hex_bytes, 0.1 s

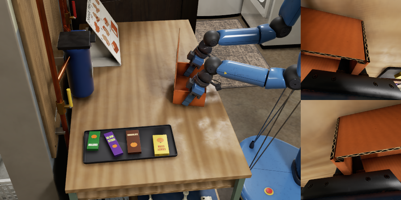R 194 1019 1416, -43 90 5, -12 0 -99, 14. L 172 1020 1197, -42 90 5, -11 0 -99, 14. Base. Camera 1822, 1 65 76, 100 -1 0

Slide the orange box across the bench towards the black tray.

800800800800800800E46800800800800800800E108699167A9
